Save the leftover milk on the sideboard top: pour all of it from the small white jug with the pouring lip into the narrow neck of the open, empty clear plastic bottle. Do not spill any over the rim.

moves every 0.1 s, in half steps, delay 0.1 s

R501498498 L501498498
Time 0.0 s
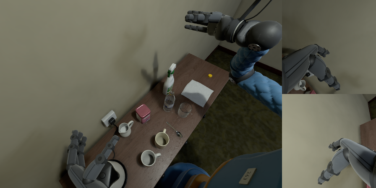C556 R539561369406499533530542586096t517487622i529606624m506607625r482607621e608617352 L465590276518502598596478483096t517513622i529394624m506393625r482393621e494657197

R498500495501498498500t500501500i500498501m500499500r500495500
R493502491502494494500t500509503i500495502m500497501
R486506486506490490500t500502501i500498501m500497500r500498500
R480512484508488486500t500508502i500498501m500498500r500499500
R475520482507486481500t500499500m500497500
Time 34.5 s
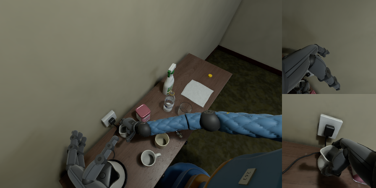C556 R467706319470594485448497585061t516508624i527584625m506587625r485579621e571642308 L465591276518502598596477483096t517513622i529394624m506393625r482393621e494657197

hold
R504498500
R506498502
hold
hold
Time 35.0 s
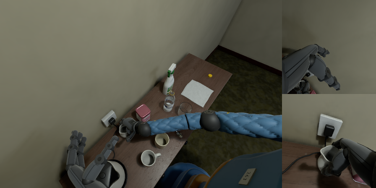C556 R467706320470594485448497585061t517508624i527584625m506587625r485579621e571642308 L465591276518502598596478483096t517513622i529394624m506393625r482393621e494657197

R506498500
hold
R504500500t503526496i499483498m499490499
Rt501510500i500494500m500496500
Rt499500500i500501500m500501500
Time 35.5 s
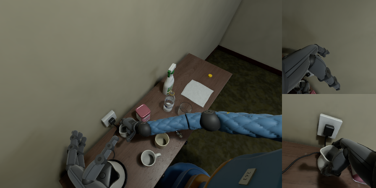C556 R467707320470594485448497585061t517508624i527584625m506587625r485579621e572642308 L465591276518502598596477483096t517513622i529394624m506393625r482393621e494657197

Rt499499500i500501500r500502500
Rt499499500i500501500m500502500r500503500
R504498500t500498500i500502500m500502500r500504500
Rt500495500i500504500m500505500r499506500
Rt500490500i501511500m500510500r499514500
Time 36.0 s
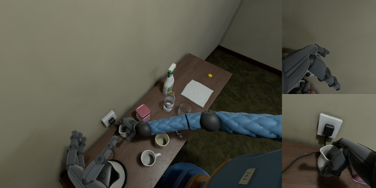C556 R467707320470594485448497585067t517505624i527587625m506590625r484582621e572643308 L465591276518502598596477483096t517513622i529394624m506393625r482393621e494657197

Rt500490500i501512500m500510500r499514500
Rt500494500i501508500m500505500r499511500
R504494501t500497500r499506500
R507482503t500496500i500503500m500502500r499506500
R511466504e509488531
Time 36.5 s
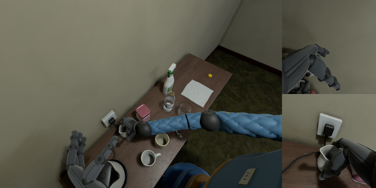C556 R467706320470594485448497585089t516494624i528599625m506600625r483598621e572643308 L465591276518502598596477483096t517513622i529394624m506393625r482393621e494657197

R517450506e513474550
R521440508i500499500e515472555
R527426508i500499500e522474555
R531414508t500499500i500501500m500502500r500502500
R535406505t500496499i501505499m500505500r500505500
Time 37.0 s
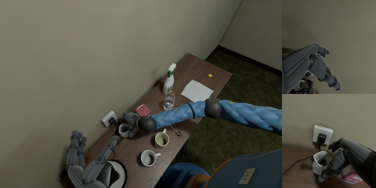C556 R472691322469594486448496585094t517491623i529601625m506602625r482602621e577638321 L465591276518502598596477483096t517513622i529394624m506393625r482393621e494657197

R540408501m500505500
R545420496
R547438490e526482533
R543454489e522486528
R536468490e518492520
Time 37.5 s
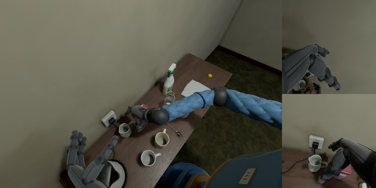C556 R483671321469594486448496585096t516487622i529604624m506607625r482607621e585633333 L465591276518502598596478483096t517513622i529394624m506393625r482393621e494657197

R524482494
hold
hold
R501498498
hold
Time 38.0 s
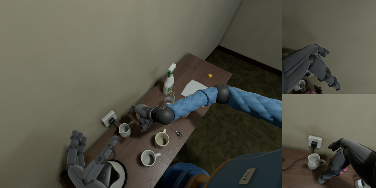C556 R487668320470594485448497585096t516487622i529604624m506607625r482607621e588632336 L465591276518502598596477483096t517513622i529394624m506393625r482393621e494657197

hold
hold
R501496498
hold
hold
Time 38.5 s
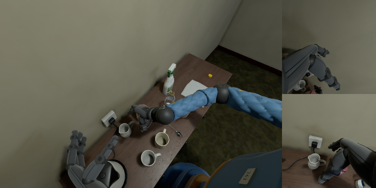C556 R487668320470594485448497585096t516487622i529604624m506607625r482607621e588632336 L465591276518502598596478483096t517513622i529394624m506393625r482393621e494657197

hold
hold
hold
hold
hold
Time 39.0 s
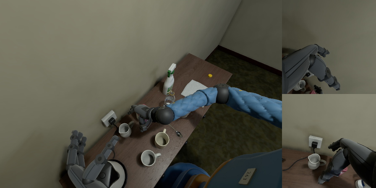C556 R487668320470594485448497585096t516487622i529604624m506607625r482607621e588632336 L465591276518502598596478483096t517513622i529394624m506393625r482393621e494657197

hold
hold
hold
hold
hold
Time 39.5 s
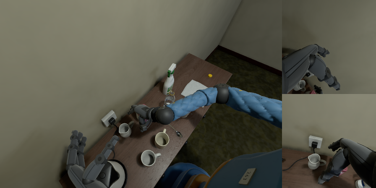C556 R487668320470594485448497585096t516487622i529604624m506607625r482607621e588632336 L465591276518502598596478483096t517513622i529394624m506393625r482393621e494657197

hold
hold
hold
hold
hold
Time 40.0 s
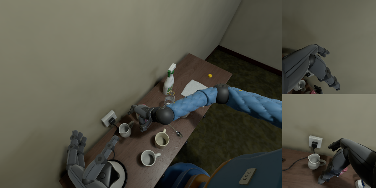C556 R487668320470594485448497585096t516487622i529604624m506607625r482607621e588632336 L465591276518502598596478483096t517513622i529394624m506393625r482393621e494657197

done
